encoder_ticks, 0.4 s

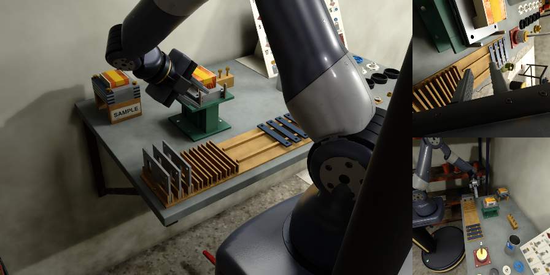R joints -20 41 91 -46 74 43, 481 -12 148, 1 -73 -68, 1 -68 73, 30. Torso joints 525. Base. Camera -153 405 566, 67 -47 -58, -56 -83 1
1824,2514,3086,1525,2885,2535,30,525,0,0,2048

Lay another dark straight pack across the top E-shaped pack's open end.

1968,2396,3241,1636,2662,2395,30,525,0,0,2048
